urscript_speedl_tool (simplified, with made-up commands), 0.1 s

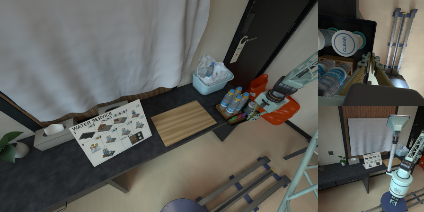R 707 789 552, -1 100 4, 37 4 -93, 4. Base. Camera 820, 0 76 65, 100 0 0

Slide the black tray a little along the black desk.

speedl(in_tool([0.013, 0.087, 0.000, 0.00, 0.00, 0.00]), a=5)
rq_move(255)
set_base([0.000, 0.000, 0.00])
